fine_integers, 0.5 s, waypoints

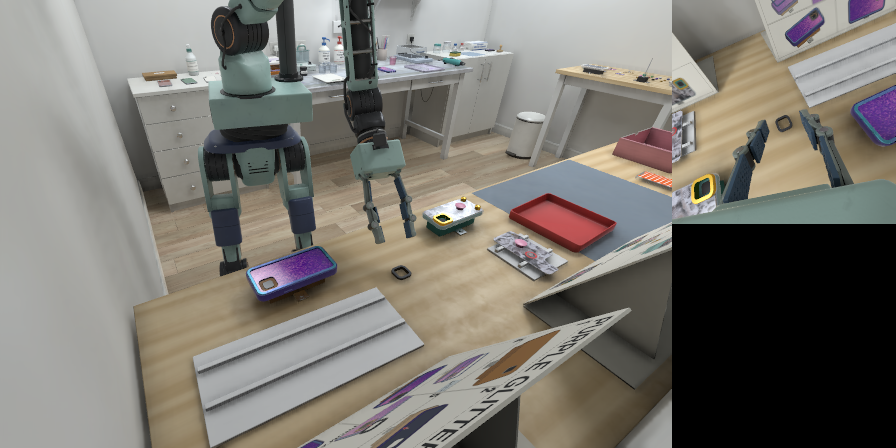R 539 221 90, 69 1 -72, 2 -100 1, 57. Camera 1052 -67 498, -79 25 -57, 30 95 1
53893,22090,9022,29127,374,11756,5681

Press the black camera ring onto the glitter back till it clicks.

55839,22949,6622,29697,3205,12039,5681
